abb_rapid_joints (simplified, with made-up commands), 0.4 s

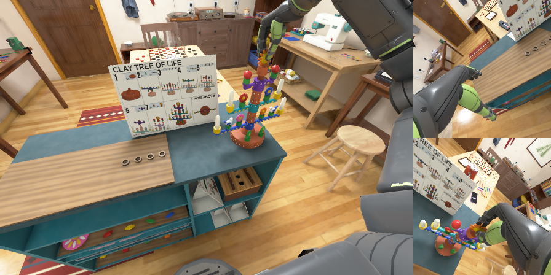R joints 110 56 -76 80 82 -87 20, 556 -359 355, 2 0 -100, 100 5 2, 9, tips 15 33 124, 24 56 126, 6 58 125, -10 42 56, -22 42 51. L joints 115 93 -83 122 87 -85 29, 377 398 265, 1 0 -100, -100 0 -1, 96, tips 15 12 123, 21 -106 124, 4 -106 125, -13 -107 122, -28 -104 102. Torso joints 340. Base. Camera 99 -24 531, 67 -21 -71, -30 -95 0
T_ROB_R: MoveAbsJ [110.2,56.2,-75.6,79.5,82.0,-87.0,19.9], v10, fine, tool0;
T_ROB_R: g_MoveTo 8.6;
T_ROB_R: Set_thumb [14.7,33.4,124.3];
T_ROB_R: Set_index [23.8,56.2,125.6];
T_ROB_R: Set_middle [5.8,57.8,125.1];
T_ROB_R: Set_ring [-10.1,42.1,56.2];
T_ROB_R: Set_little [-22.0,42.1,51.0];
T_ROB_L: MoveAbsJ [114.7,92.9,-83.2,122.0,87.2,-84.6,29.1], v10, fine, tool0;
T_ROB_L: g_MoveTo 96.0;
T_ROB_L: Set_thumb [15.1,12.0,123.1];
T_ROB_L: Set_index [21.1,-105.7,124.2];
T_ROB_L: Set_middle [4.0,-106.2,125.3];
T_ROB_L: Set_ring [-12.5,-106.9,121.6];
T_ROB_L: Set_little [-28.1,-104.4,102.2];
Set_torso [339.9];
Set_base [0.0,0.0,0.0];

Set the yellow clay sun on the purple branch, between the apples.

T_ROB_R: MoveAbsJ [109.1,57.1,-75.6,80.9,81.7,-86.1,20.4], v30, fine, tool0;
T_ROB_R: g_MoveTo 0.0;
T_ROB_R: Set_thumb [17.0,51.7,117.6];
T_ROB_R: Set_index [22.3,46.5,121.9];
T_ROB_R: Set_middle [5.4,50.2,121.6];
T_ROB_R: Set_ring [-10.5,41.6,56.8];
T_ROB_R: Set_little [-21.7,42.1,50.9];
Set_base [0.0,0.2,0.0];
